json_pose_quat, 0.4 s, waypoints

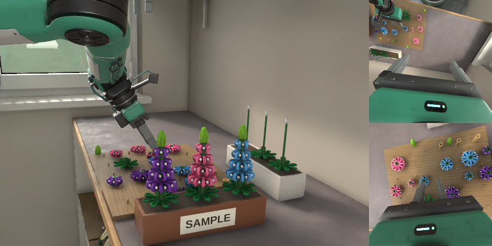R 578 -165 87, 51 -2 -86, -3 -100 0, 30. L 626 62 433, 0 0 -100, 0 100 0, 110. Base. Camera 315 -996 358, 38 89 -25, 92 -39 2
{"right": {"position": [0.578, -0.165, 0.087], "rotation": [0.005, 0.965, -0.013, 0.264], "gripper": 0.030}, "left": {"position": [0.626, 0.062, 0.433], "rotation": [0.000, 0.000, -1.000, -0.001], "gripper": 0.110}, "base": [0.000, 0.000, 0.000]}

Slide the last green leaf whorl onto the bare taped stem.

{"right": {"position": [0.520, -0.127, 0.075], "rotation": [0.006, 0.965, -0.013, 0.261]}, "left": {"position": [0.626, 0.062, 0.431], "rotation": [0.001, 0.000, -1.000, -0.001]}}
